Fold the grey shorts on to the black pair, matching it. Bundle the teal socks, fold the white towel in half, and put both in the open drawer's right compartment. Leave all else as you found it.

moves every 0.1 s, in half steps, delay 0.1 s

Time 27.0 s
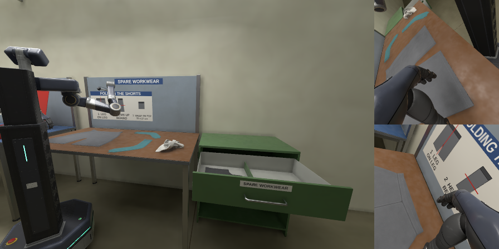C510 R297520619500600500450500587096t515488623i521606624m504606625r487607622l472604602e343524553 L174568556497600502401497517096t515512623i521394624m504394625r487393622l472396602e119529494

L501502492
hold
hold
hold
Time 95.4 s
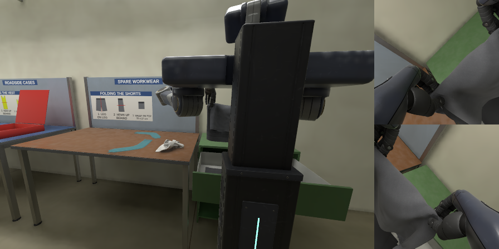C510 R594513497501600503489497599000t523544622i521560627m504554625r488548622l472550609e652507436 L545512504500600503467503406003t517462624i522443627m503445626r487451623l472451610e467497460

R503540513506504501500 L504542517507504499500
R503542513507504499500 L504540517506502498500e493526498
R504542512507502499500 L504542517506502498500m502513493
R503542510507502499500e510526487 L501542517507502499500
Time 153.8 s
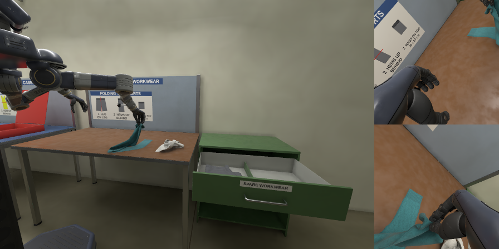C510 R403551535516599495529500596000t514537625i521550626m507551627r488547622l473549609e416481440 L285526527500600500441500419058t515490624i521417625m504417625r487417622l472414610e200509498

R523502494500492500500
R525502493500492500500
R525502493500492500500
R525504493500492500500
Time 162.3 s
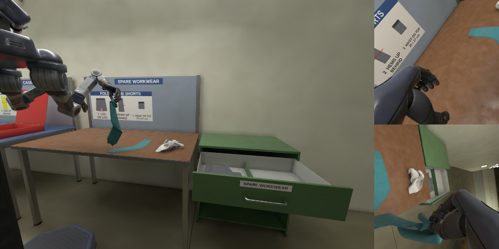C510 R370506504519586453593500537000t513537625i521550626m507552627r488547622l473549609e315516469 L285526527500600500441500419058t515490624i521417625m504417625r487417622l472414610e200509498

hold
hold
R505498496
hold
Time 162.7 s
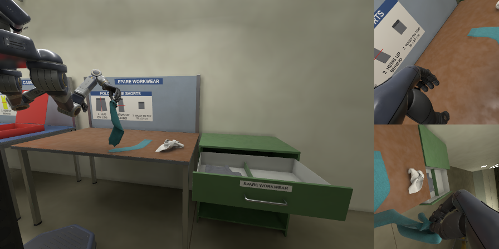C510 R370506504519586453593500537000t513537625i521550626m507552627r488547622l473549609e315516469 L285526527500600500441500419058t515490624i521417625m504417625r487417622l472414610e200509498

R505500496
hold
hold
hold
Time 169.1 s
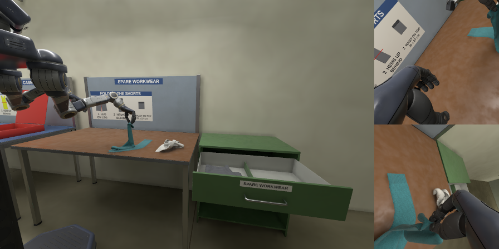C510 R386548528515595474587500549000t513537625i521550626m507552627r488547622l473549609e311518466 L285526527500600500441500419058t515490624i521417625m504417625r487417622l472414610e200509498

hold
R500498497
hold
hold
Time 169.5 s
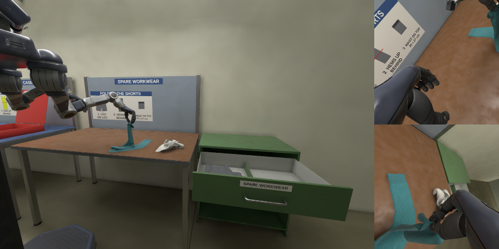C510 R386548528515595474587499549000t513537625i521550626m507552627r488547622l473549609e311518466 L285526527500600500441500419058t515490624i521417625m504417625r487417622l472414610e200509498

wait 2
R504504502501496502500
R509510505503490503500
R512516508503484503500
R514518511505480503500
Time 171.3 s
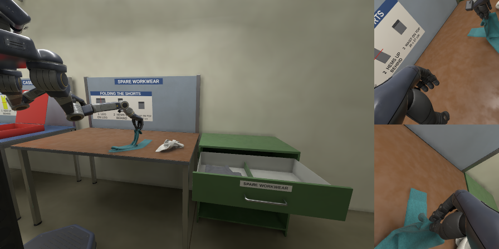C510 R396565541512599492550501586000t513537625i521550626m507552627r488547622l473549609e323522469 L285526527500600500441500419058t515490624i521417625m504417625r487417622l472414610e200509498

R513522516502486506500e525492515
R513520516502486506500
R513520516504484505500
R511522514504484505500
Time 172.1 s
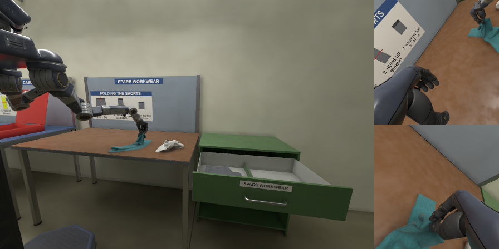C510 R401575549505600498529500596000t513537625i521550626m507552627r488547622l473549609e336521473 L285526527500600500441500419058t515490624i521417625m504417625r487417622l472414610e200509498

R509522514501492504500
R509522514501492504500
R509522514501492502500
R509524514501494502500
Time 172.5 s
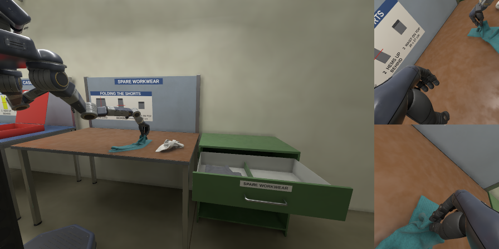C510 R403581553503600499523501597000t513537625i521550626m507552627r488547622l473549609e342520474 L285526527500600500441500419058t515490624i521417625m504417625r487417622l472414610e200509498

R509524514501494502500
R507522515503492503500
R507522515503492503500
R509522514501494502500
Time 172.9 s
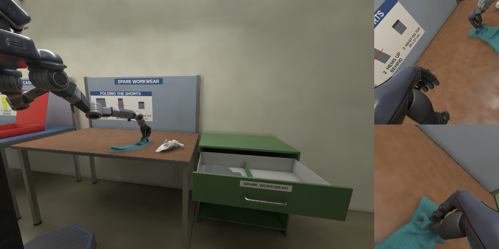C510 R404586557501600500517500599000t513537625i521550626m507552627r488547622l473549609e351519475 L285526527500600500441500419058t515490624i521417625m504417625r487417622l472414610e200509498

R506518511501496502500
R504512505501496502500
hold
R499498498
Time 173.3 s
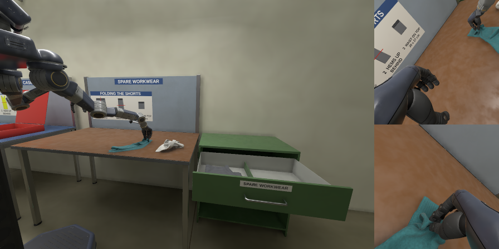C510 R405590559500600500514500599000t513537625i521550626m507552627r488547622l473549609e356518475 L285526527500600500441500419058t515490624i521417625m504417625r487417622l472414610e200509498

R499498498
hold
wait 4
R500498497t506535483i498484492m498490494r499505501l498504501
R500498500t503507496i500507501m497510500r498522503l496518503
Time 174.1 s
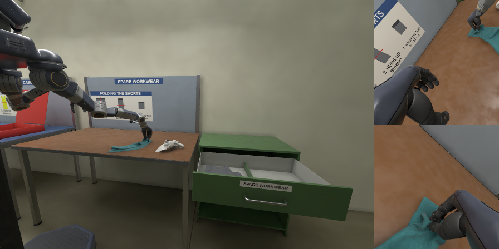C510 R405590559500600500514500599000t513537625i521550626m507552627r488547622l473549609e356518475 L285526527500600500441500419058t515490624i521417625m504417625r487417622l472414610e200509498

R503498503t502477500i500533502m498529500r497537501l498536501
R503498503503500500500t502464500i500539500m499532500r499534499l501535498
R500498503506500501500t500464500i499529498m499523498r502520497
R500498503506500501500t500483499m499514498r503510498l503510497
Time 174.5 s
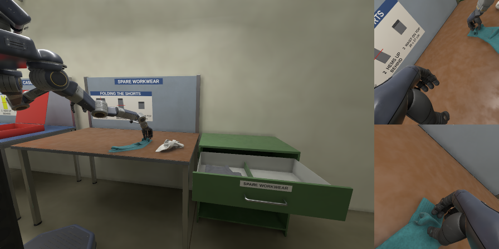C510 R406590560500600501514499599042t515520626i521578628m505576627r485581624l470582611e358517475 L285526527500600500441500419058t515490624i521417625m504417625r487417622l472414610e200509498

R500498503504500499500i500503499m500507499r502504499
R501496502504500499500
R501496502504500499500t500501500m500501500
R501496502506500498500
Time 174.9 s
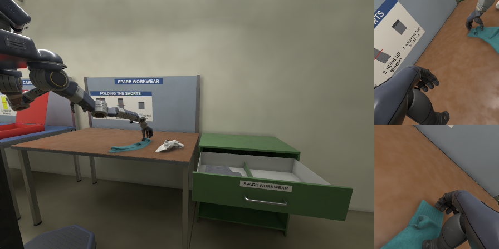C510 R406589561500600504514496599071t515503624i521590625m504590626r488590622l473592608e358517475 L285526527500600500441500419058t515490624i521417625m504417625r487417622l472414610e200509498

R500496503504500499500
R500494503506500501500
R501490504
R500486503504500499500
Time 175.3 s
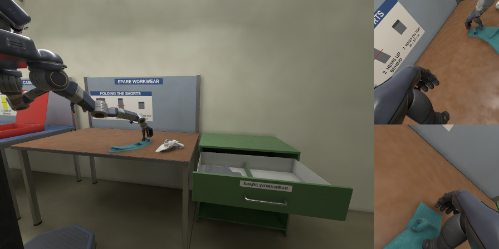C510 R406589563501600509514491599071t515504624i521590626m504590626r488590622l473592608e357517475 L285526527500600500441500419058t515490624i521417625m504417625r487417622l472414610e200509498

R501476502
R499468498e486488509
R498452491498500501500
R497442484496500501500
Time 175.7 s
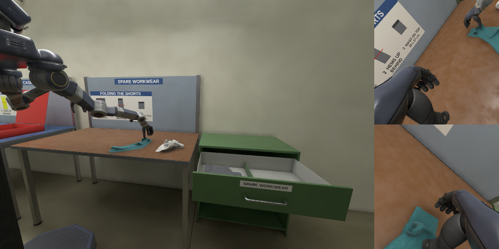C510 R406584564501599510514490598071t515504624i521590626m504590626r488590622l473592608e355516476 L285526527500600500441500419058t515490624i521417625m504417625r487417622l472414610e200509498

R497436474493500501500
R496434467491500502500
R496440467488500502500
R498452468488500502500
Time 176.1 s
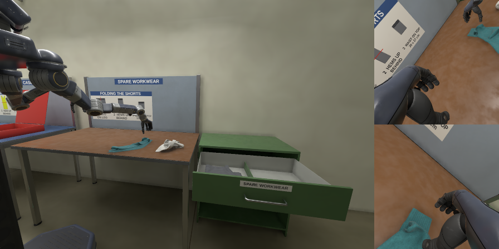C510 R405569558500600505515495599071t515504624i521590626m504590626r488590622l473592608e346514478 L285526527500600500441500419058t515490624i521417625m504417625r487417622l472414610e200509498

R498474478493500501500
hold
R500500497498500501500
hold
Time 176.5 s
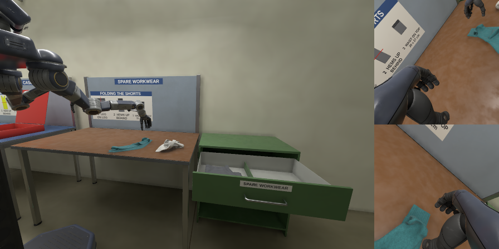C510 R405564555500600500515500599071t515504624i521590626m504590626r488590622l473592608e345513479 L285526527500600500441500419058t515490624i521417625m504417625r487417622l472414610e200509498

hold
R502498496
R506496495500500497500
R515496493499500493500
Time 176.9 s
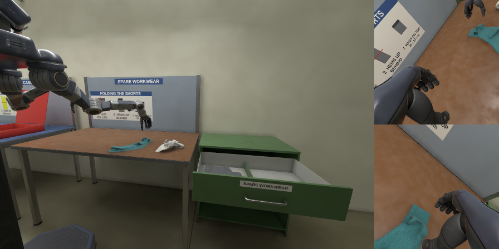C510 R405564554500600500515500599071t515504624i521590626m504590626r488590622l473592608e345513479 L285526527500600500441500419058t515490624i521417625m504417625r487417622l472414610e200509498

R524496488498500491500
R533494483496502488500
R539492481496502485500e515512493
R542488479496500483500e520518489
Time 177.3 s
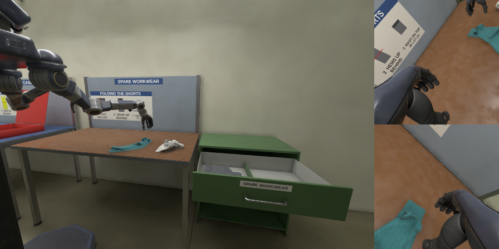C510 R410563553506600498515501599071t515504624i521590626m504590626r488590622l473592608e347514478 L285526527500600500441500419058t515490624i521417625m504417625r487417622l472414610e200509498

R548486476494500479500e521520488
R549486475492500478500e523520487
R551484474493498475500e524522485
R553480473491498474500e525522483
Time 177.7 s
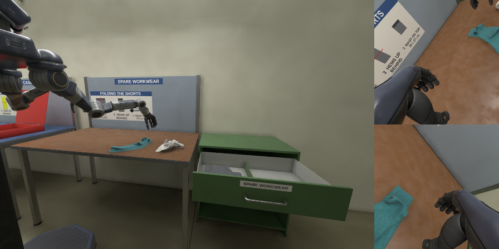C510 R421561548521597493516504599071t515504624i521590626m504590626r488590622l473592608e351518476 L285526527500600500441500419058t515490624i521417625m504417625r487417622l472414610e200509498

R550478472490498472500e525526480
R545478473490496469500e527528476
R541478474490494469500e527528473
R535478477488492469500e527526473
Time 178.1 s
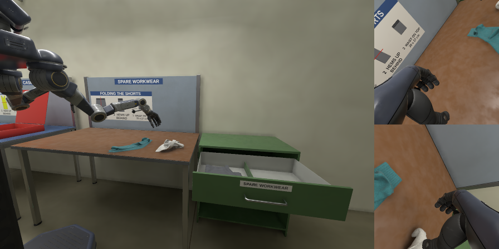C510 R433556542542590487515508599071t515504624i521590626m504590626r488590622l473592608e356524471 L285526527500600500441500419058t515490624i521417625m504417625r487417622l472414610e200509498

R529480479486490470500e529526472
R519484482486490470500e528528467
R510486487486488470500e526528466
R501488492487488472500e526524466
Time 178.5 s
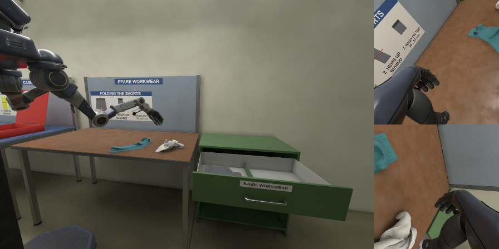C510 R440551538565573482510516598071t515504624i521590626m504590626r488590622l473592608e363532462 L285526527500600500441500419058t515490624i521417625m504417625r487417622l472414610e200509498

R493486498493490475500e526520466
R484486505500492482500e529516469
R476482512508494491500e531510472
R468478518517498499500e537504475
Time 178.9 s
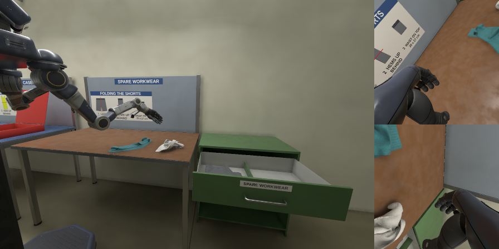C510 R438548538578561485506518598071t515504624i521590626m504590626r488590622l473592608e369536455 L285526527500600500441500419058t515490624i521417625m504417625r487417622l472414610e200509498

R464474522525504508500e540498480
R459474523531506516500e543492483
R455474524535508523500e545488482
R451482519533510528500e546484483
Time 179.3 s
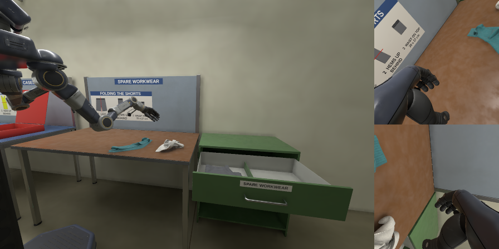C510 R430543544572569495508498600071t515504624i521590626m504590626r488590622l473592608e378535450 L285526527500600500441500419058t515490624i521417625m504417625r487417622l472414610e200509498

R449494513530510530500e545484482
R448504506525510531500e543484480
R448514499521510532500e542484479
R448524493517510533500e539484478
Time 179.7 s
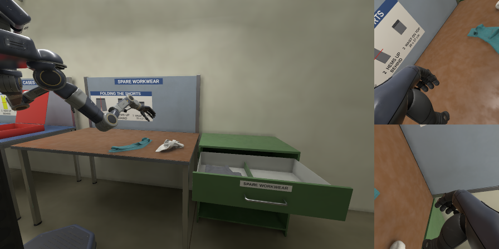C510 R418543547555583507518480596071t515504624i521590626m504590626r488590622l473592608e388532445 L285526527500600500441500419058t515490624i521417625m504417625r487417622l472414610e200509498

R450530486512512534500e536482478
R454536478508512532500e534482478
R459542474504514530500e529484479
R462544469501514530500e528486480
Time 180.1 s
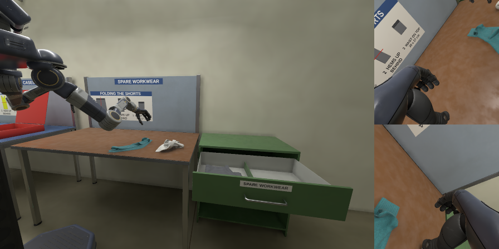C510 R406551544535593510532478592071t515504624i521590626m504590626r488590622l473592608e395529439 L285526527500600500441500419058t515490624i521417625m504417625r487417622l472414610e200509498

R465546467499514527500e525486480
R468546464497514525500e522486482
R473542463496514524500e519486482
R478538464495514519500e516488485
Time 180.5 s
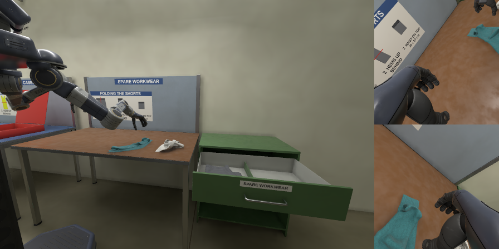C510 R399560538518598507544486589071t515504624i521590626m504590626r488590622l473592608e399527436 L285526527500600500441500419058t515490624i521417625m504417625r487417622l472414610e200509498

R481534467495512517500e516490487
R482530468496512514500e512492490
R486526473494510512500e509492492
R491520479495508509500e506492495
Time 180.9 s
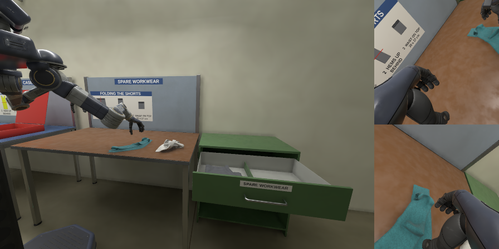C510 R394568530505600502554495584071t515504624i521590626m504590626r488590622l473592608e402525432 L285526527500600500441500419058t515490624i521417625m504417625r487417622l472414610e200509498

R495512484498506507500e505496496
R496506488e503498497
hold
hold
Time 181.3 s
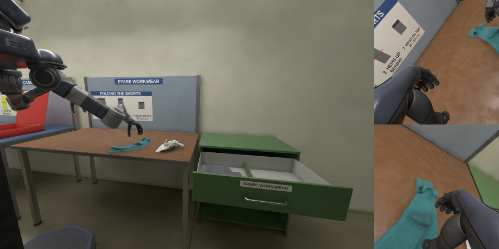C510 R392572527500600500558500581071t515504624i521590626m504590626r488590622l473592608e404524430 L285526527500600500441500419058t515490624i521417625m504417625r487417622l472414610e200509498

hold
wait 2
R497498500
hold
hold
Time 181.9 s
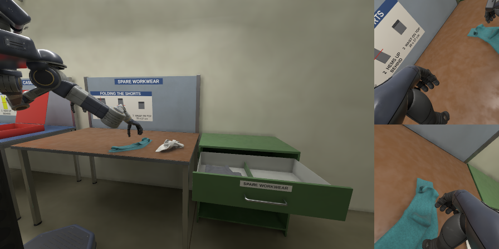C510 R392572527500600500558500582071t515504624i521590626m504590626r488590622l473592608e403524430 L285526527500600500441500419058t515490624i521417625m504417625r487417622l472414610e200509498

hold
R500510497
R500522497
R500534497
R499544498
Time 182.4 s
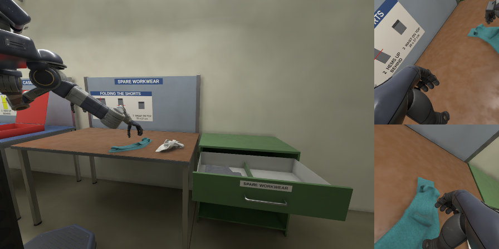C510 R392574527500600500558500582071t515504624i521590626m504590626r488590622l473592608e403525430 L285526527500600500441500419058t515490624i521417625m504417625r487417622l472414610e200509498

R499548498
R499546498e490510500
R500546497500500500500
R500544497
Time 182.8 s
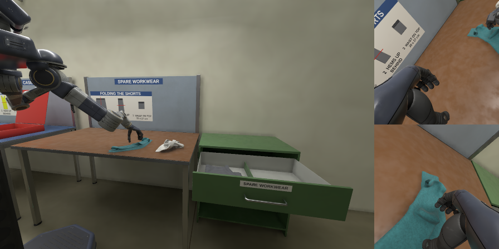C510 R392585527500600500558500582071t515504624i521590626m504590626r488590622l473592608e400528429 L285526527500600500441500419058t515490624i521417625m504417625r487417622l472414610e200509498

R499536498
R499522498
R497510497
R500502497
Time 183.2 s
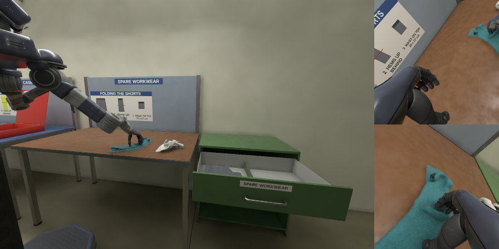C510 R392593527500600500558500582071t515504624i521590626m504590626r488590622l473592608e398531429 L285526527500600500441500419058t515490624i521417625m504417625r487417622l472414610e200509498

hold
hold
hold
R499502498
R499504498
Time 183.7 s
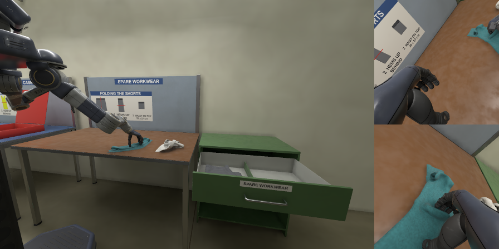C510 R392593527500600500558500582071t515504624i521590626m504590626r488590622l473592608e398531429 L285526527500600500441500419058t515490624i521417625m504417625r487417622l472414610e200509498

R499506498
R500506497
R500506497
R500506497
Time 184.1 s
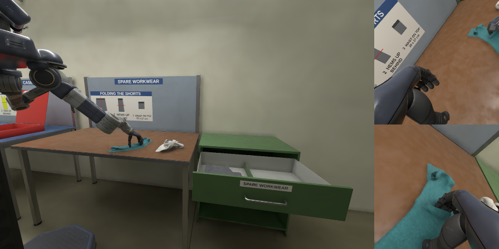C510 R392594527500600500558500582071t515504624i521590626m504590625r488590622l473592608e397531429 L285526527500600500441500419058t515490624i521417625m504417625r487417622l472414610e200509498

R499506498
hold
R500506497
hold
hold
Rm501501500
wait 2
Rt500505500i500496500m500495501r500495500l500495501
hold
Rt500505500i500495500m500495500r500495500l500495500
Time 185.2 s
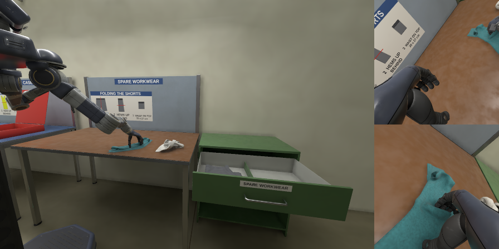C510 R392594527500600500558499582068t515505624i521588625m504588625r488587622l473588609e397531429 L285526527500600500441500419058t515490624i521417625m504417625r487417622l472414610e200509498

R499508496t500505500i500495500m500495500r500495500l500496500
Rt500505500i500495500m500495500r500495500l500496500
R499506496t500505500i500495500m500495500r500495500l500495500
Rt500505500i500495500m500495500r500495500l500495500
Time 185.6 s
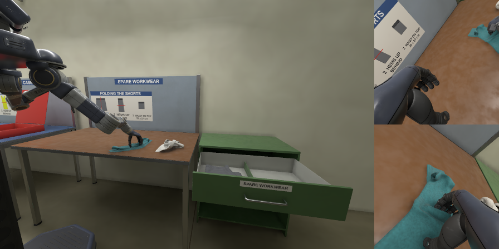C510 R392594527500600501558499582061t515508624i521584625m504584625r488582622l473583609e397531429 L285526527500600500441500419058t515490624i521417625m504417625r487417622l472414610e200509498

Rt500505500i500495500m500495500r500495500l500495500
Rt500505500i500495500m500495500r500495500l500495500
Rt500505500i500495500m500496500r500495500l500495500
R499508496t500505500i500495500m500496500r500495500l500495500
